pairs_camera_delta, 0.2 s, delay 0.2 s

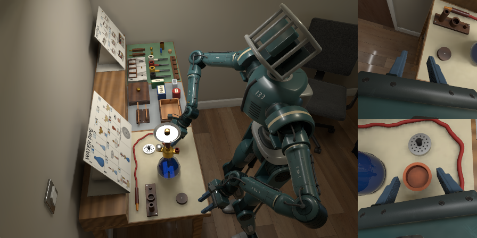R -58 115 1622, -59 71 39, -35 -66 66, 80. L 101 365 1267, -63 62 47, -18 -70 69, 44. Base. Camera 1291, 0 -70 -71

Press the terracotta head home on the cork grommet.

R: position x=-6 y=+7 z=+4 rotation rx=+0.0 ry=+0.0 rz=+0.0 | L: position x=+0 y=+0 z=+0
